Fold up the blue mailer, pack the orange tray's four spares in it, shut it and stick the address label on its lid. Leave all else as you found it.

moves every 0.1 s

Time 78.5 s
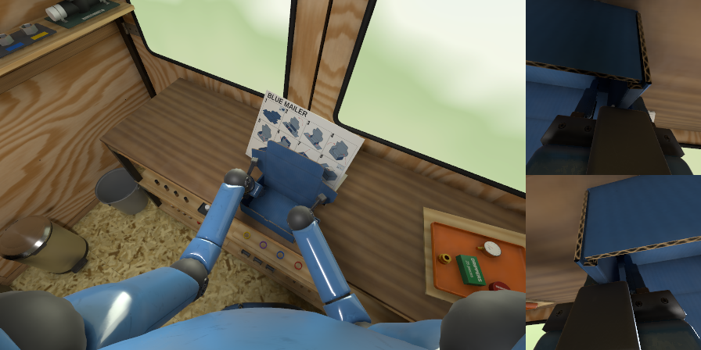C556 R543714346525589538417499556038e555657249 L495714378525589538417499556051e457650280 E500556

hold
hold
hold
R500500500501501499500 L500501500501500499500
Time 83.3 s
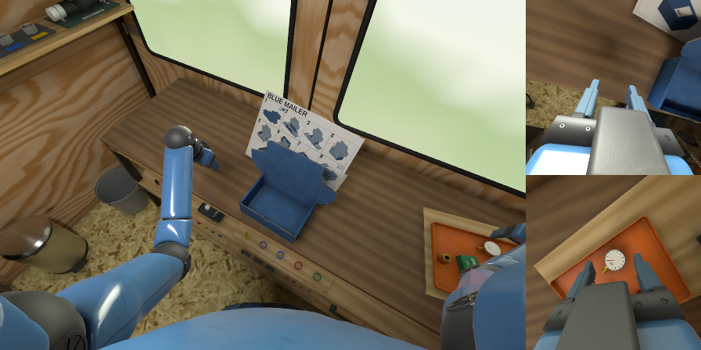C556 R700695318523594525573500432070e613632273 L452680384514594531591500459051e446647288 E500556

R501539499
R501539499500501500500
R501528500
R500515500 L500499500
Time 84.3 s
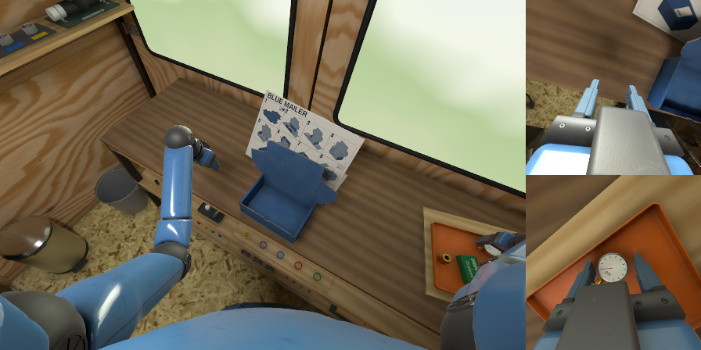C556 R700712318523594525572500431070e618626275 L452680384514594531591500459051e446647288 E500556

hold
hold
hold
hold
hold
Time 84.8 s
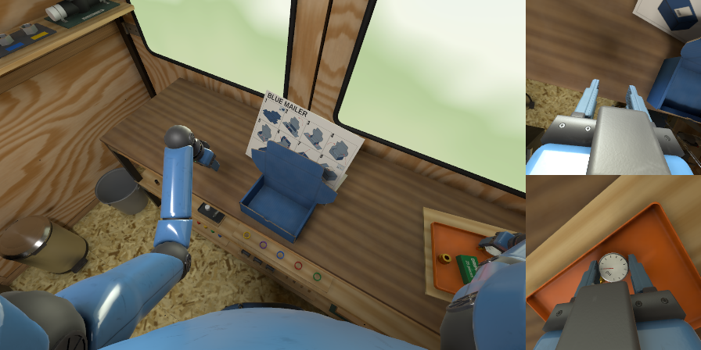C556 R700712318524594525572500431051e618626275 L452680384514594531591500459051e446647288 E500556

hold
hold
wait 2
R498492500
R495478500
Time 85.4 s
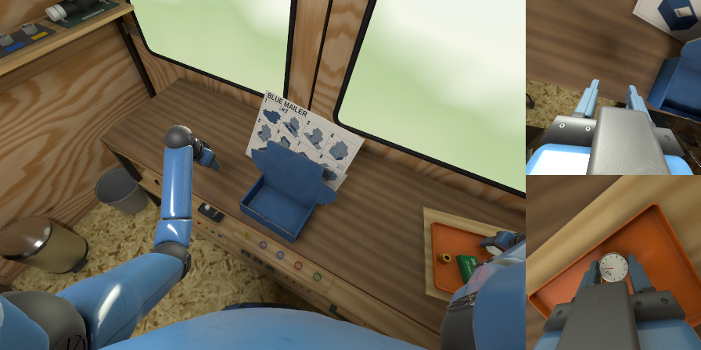C556 R700711318523594525572500431051e617627275 L452680384514594531591500459051e446647288 E500556

R492468500
R486467501499499501500
R467476503498499502500
R448486505497498503500
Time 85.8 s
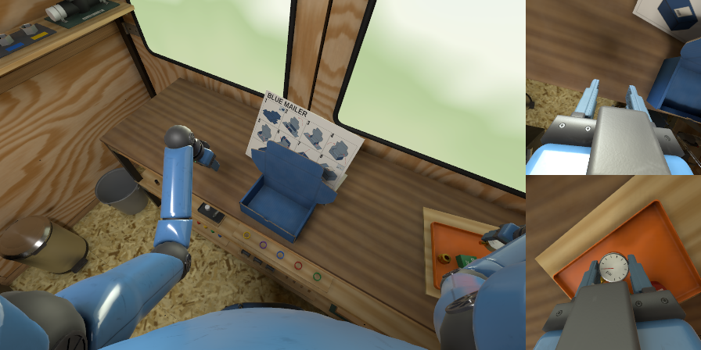C556 R689698319522595523573500432051e606637272 L452680384514594531591500459051e446647289 E500556

R438493506496498504500
R436495506496498504500
R435496506496498504500
R435496506496498505500
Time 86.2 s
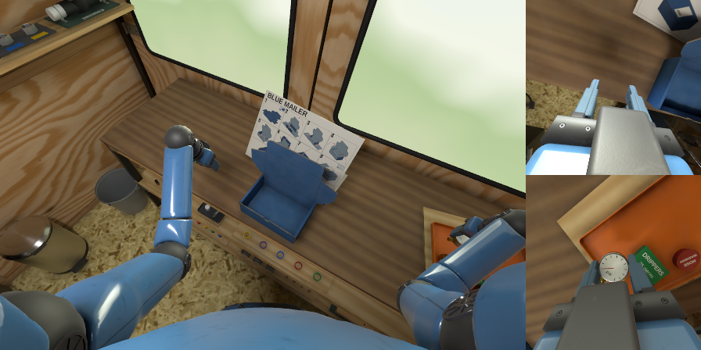C556 R661695321516597518575499434051e587649268 L452680384514594531591500459051e446647288 E500556

R436496506496498505500
R436496506496498504500
R436496506495497504500
R436496505496497504500
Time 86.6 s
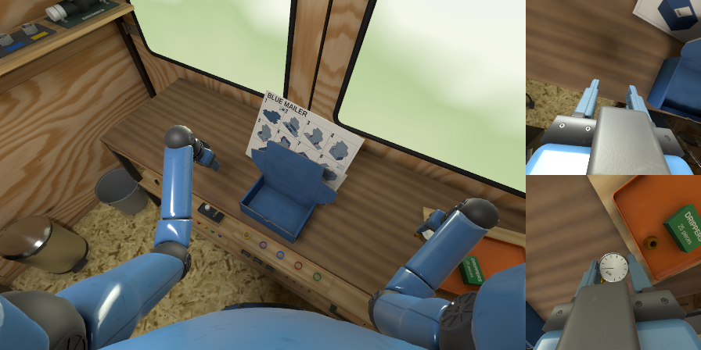C556 R633693323511599512577499437051e572654264 L452680384514594531591500459051e446647288 E500556

R435496504497498504500
R435496502498498503500
R436495501499497502500
R436495500500497501500
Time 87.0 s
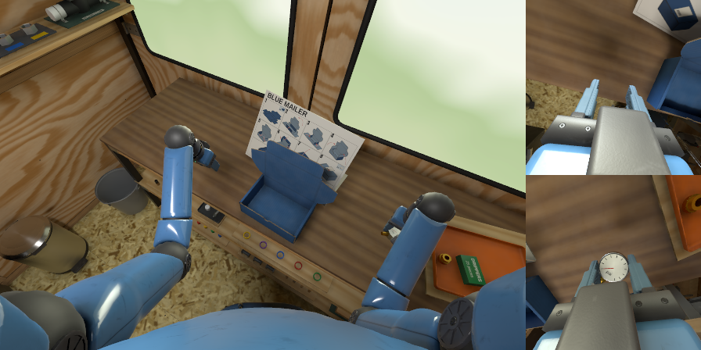C556 R605691324508599510579500439051e560656256 L452680384514594531591500459051e446647288 E500556

R436496499500497501500
R436496500500497501500
R437496504
R438497509501498500500
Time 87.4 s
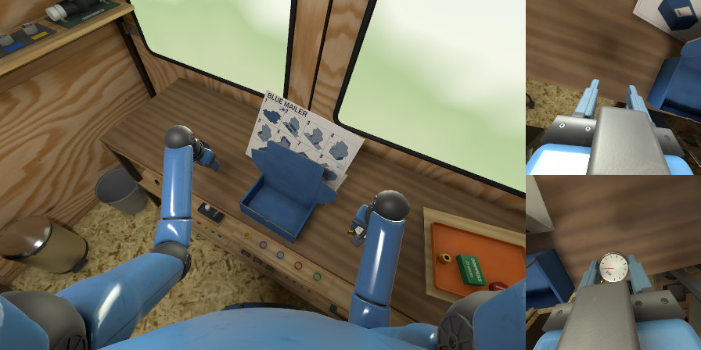C556 R578689325508599510581499442051e555656246 L452680384514594531591500459051e446647289 E500556

R441498519503498499500
R444499529504499499500
R446500536504499499500
R447500538504499498500
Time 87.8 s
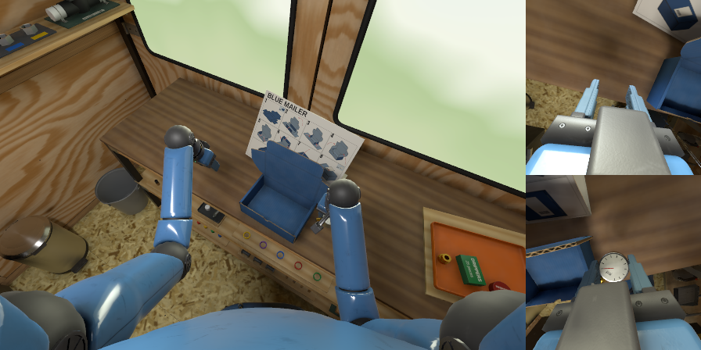C556 R554689337511598515582499443051e555656251 L452680384514594531591500459051e446647289 E500556

R448499539504499498500
R448499539505499498500
R447499539505499498500
R447499538505499497500
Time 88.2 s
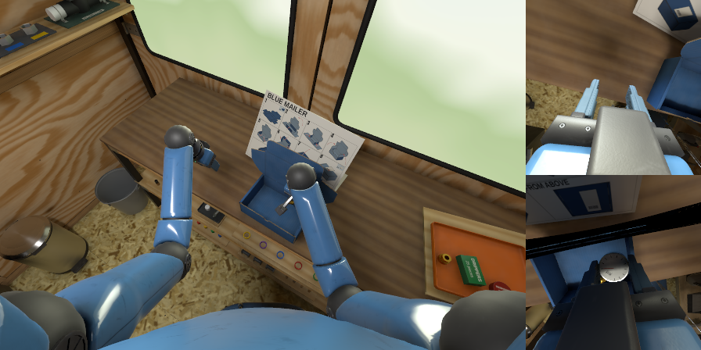C556 R531688354515596522583500444051e550655267 L452680384514594531591500459051e446647288 E500556

R447499539505500497500
R449502538505499498500
R458517533504499498500
R469534526503499499500
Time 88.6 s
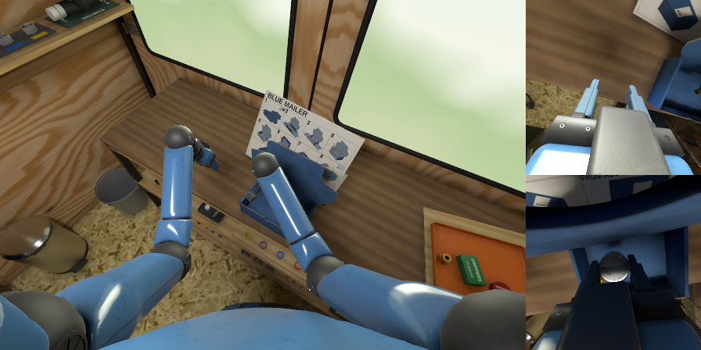C556 R512694368520594527583499444051e539649281 L452680383514594531591500459051e447647288 E500556

R484544517
R496546508
R501539503
R501527502
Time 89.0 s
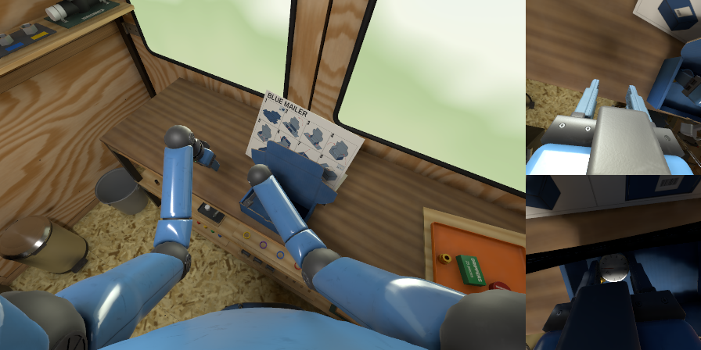C556 R510712372519594528583500444051e536647285 L452680384514594531591500459051e446647288 E500556

R500514501
hold
hold
hold
R501500500500500500513
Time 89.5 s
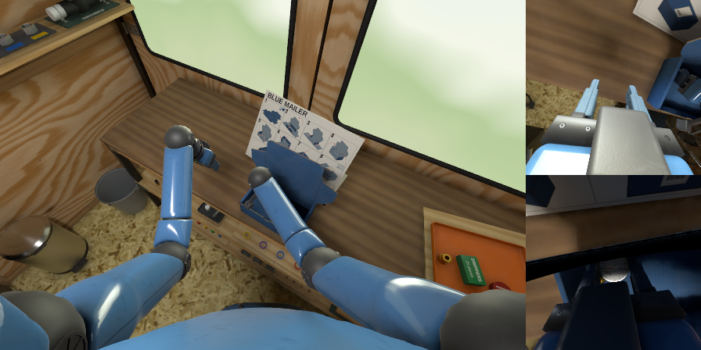C556 R510714372519594529583500444051e536646286 L452680384514594531591500459051e446647288 E500556

hold
hold
hold
R499496498
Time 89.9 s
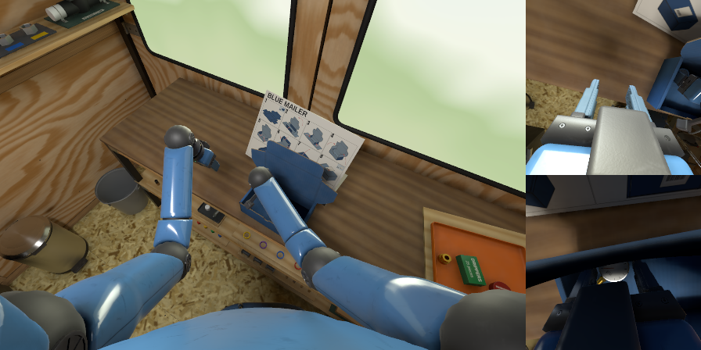C556 R510714372519594529583500444064e536646286 L452680384514594531591500459051e446647288 E500556

R494475491
R491453483
R499446476499501500500
R512454471498502501500
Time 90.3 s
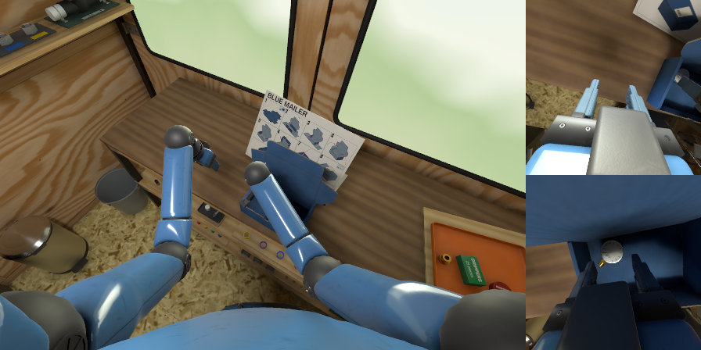C556 R508698366519594528583500444064e537649280 L452680384514594531591500459051e446647288 E500556

R531473468497503502500
R548491467496503502500
R555499466495503503500
R556500466495503503500
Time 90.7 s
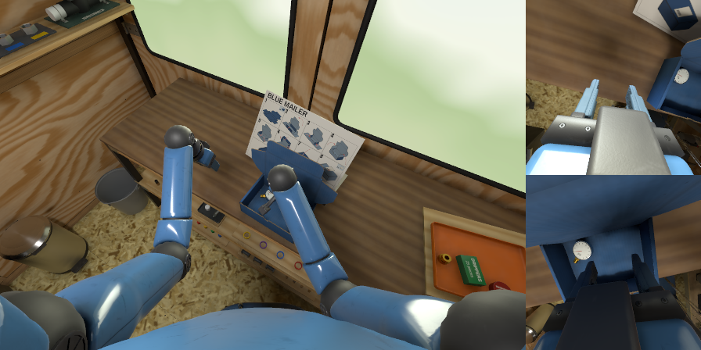C556 R526691352516596523580501441064e547654267 L452680384514594531591500459051e446647288 E500556

R555500466495503503500
R554500466496504503500
R554500466496504502500
R555500466495504502500
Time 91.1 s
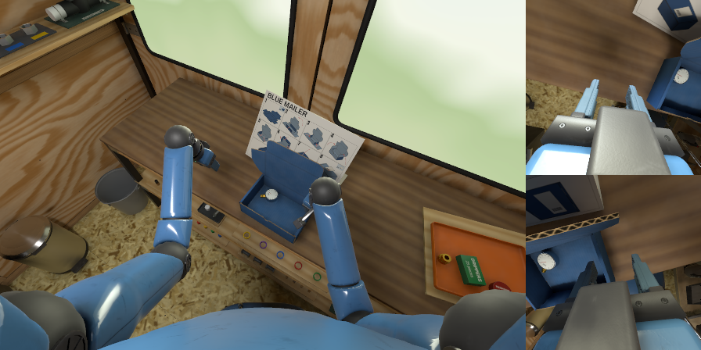C556 R547690339512598517578501437064e555656252 L452680384514594531591500459051e446647289 E500556

R557500467495504503500
R557501470496505502500
R559501478497510501500
R562502488498515500500
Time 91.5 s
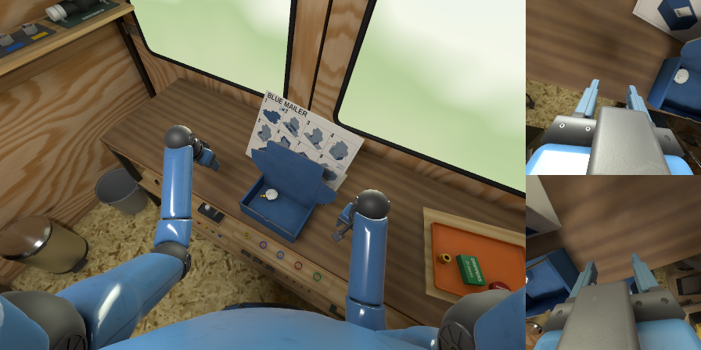C556 R571691326508599510573501432064e554656245 L452680384514594531591500459051e446647289 E500556

R564503495499518500500
R565503499500520499500
R566503501500520499500
R566503500499521499500
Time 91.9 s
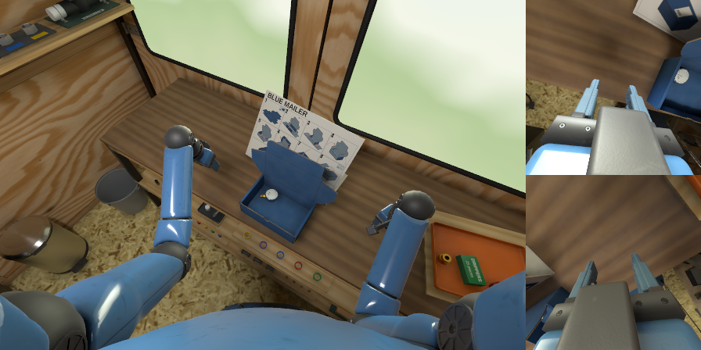C556 R603692324510599506548501413064e559656254 L452680384514594531591500459051e446647288 E500556

R565503497499523499500
R564503492500525500500
R562504485500529501500
R560505478500533501500
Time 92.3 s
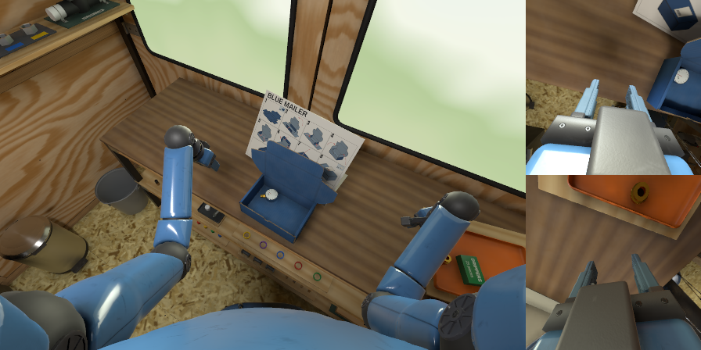C556 R627694322510599502518501402064e570654264 L452680384514594531591500459051e446647288 E500556

R556506476500533501500
R552505477500530501500
R543504480500525501500
R532503485500519501500
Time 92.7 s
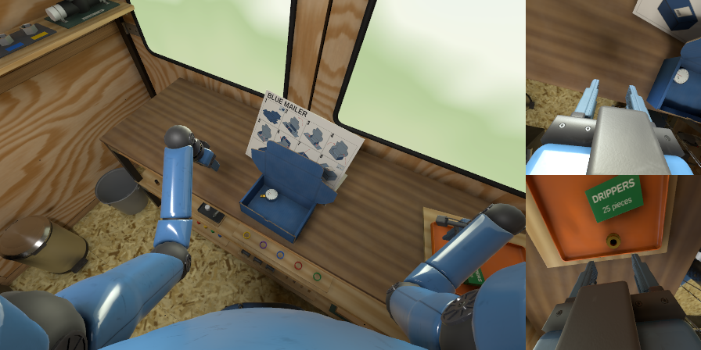C556 R650696312507600498472500404064e583650268 L452680384514594531591500459051e446647288 E500556

R518501492500511500500
hold
hold
hold
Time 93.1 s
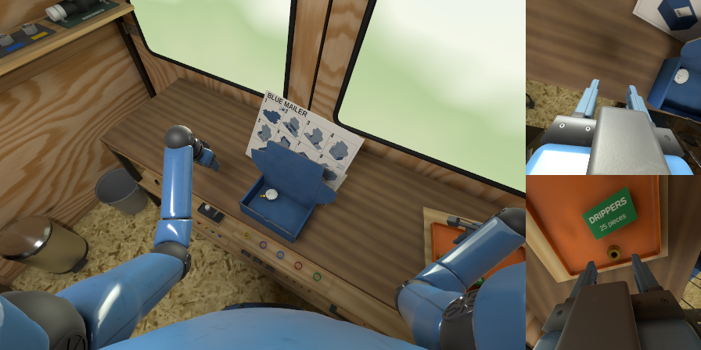C556 R657697309506600497459500409064e586649268 L452680384514594531591500459051e446647288 E500556

hold
hold
R499520500500500500485
R497539499
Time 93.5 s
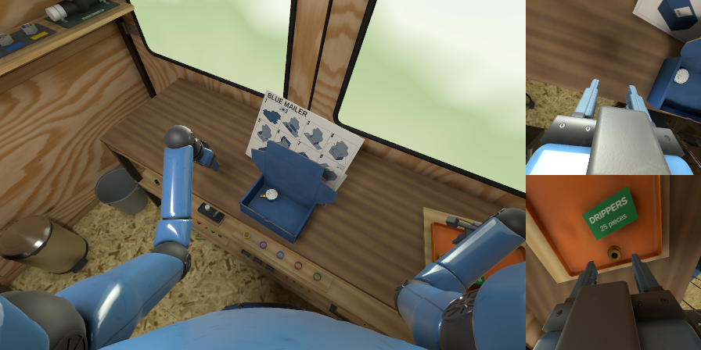C556 R657700309507600497459500409064e586649268 L452680384514594531591500459051e446647289 E500556

R497539499
R500528500
R500515500
hold
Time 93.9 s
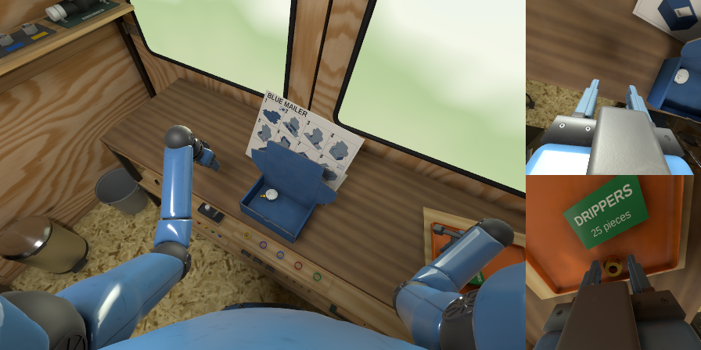C556 R656713309506600497459500409049e585649268 L452680384514594531591500459051e446647288 E500556

hold
hold
R500500500
hold
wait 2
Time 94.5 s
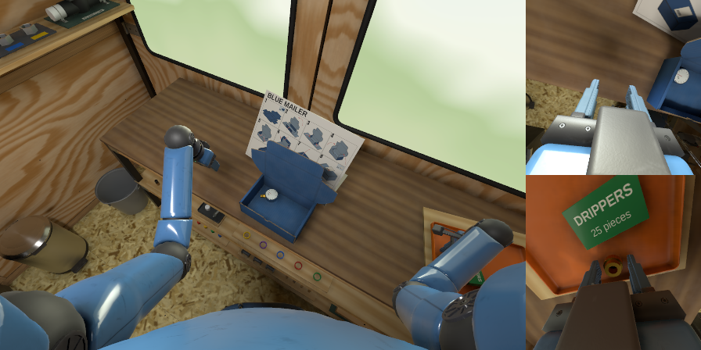C556 R656713309506600497459500409049e585649268 L452680384514594531591500459051e446647288 E500556

R500499500500500500468
hold
hold
hold
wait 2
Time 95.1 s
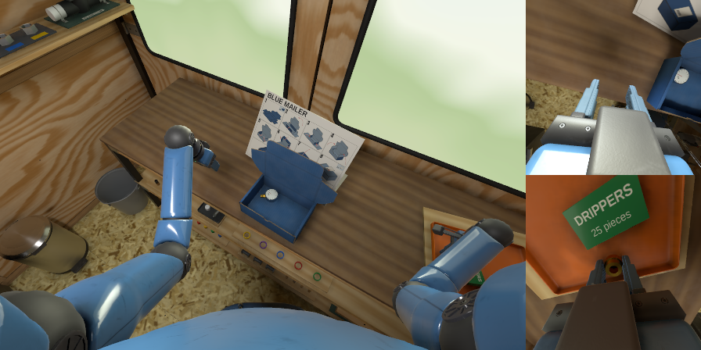C556 R656713309506600497459500409032e585649268 L452680384514594531591500459051e446647288 E500556

hold
hold
R497487501500498500500
R492462504500495500500
R478455510500487499500
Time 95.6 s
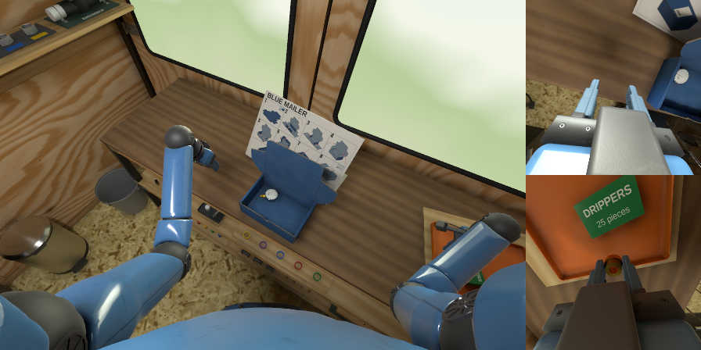C556 R653702311507600498465501406032e583650267 L452680384514594531591500459051e446647288 E500556

R458469518500475498500
R445483524499467498500
R442488526499465498500
R440491523500467498500
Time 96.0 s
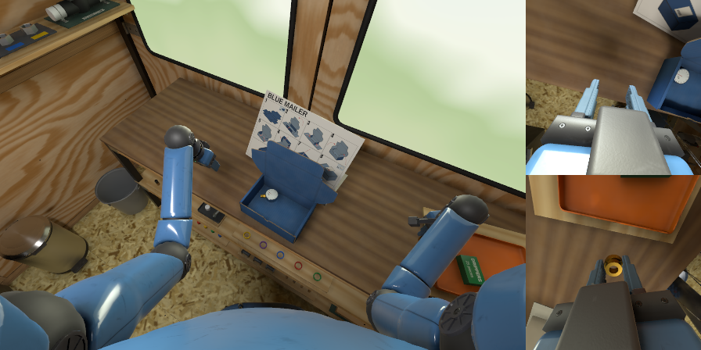C556 R630695321512599502512500401032e571654264 L452680384514594531591500459051e446647288 E500556

R438493517500470499500
R437494509500473500500
R435494503500476501500
R434495500500479501500
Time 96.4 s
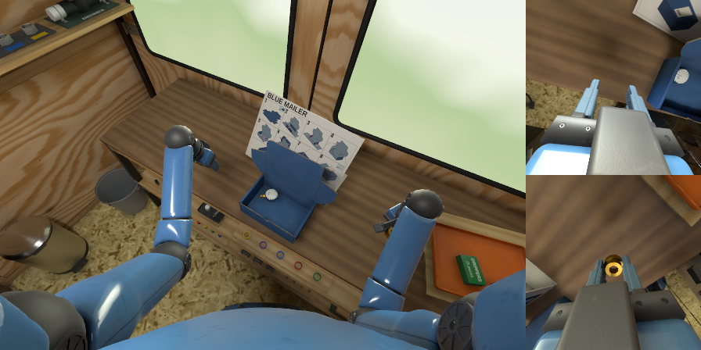C556 R602692324511599506549500413032e559656255 L452680384514594531591500459051e446647288 E500556

R434496499500479501500
R434496500500480501500
R434496502500481501500
R436497507500485501500
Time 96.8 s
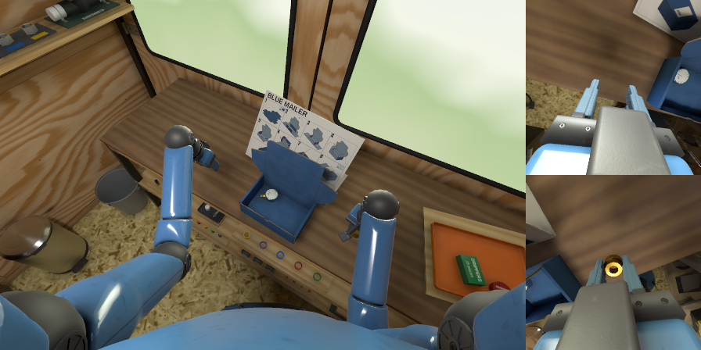C556 R574690325509599509572499430032e555656245 L452680384514594531591500459051e446647289 E500556

R436498513499489502500
R437498517498492502500
R437498520499494502500
R437498521499495502500
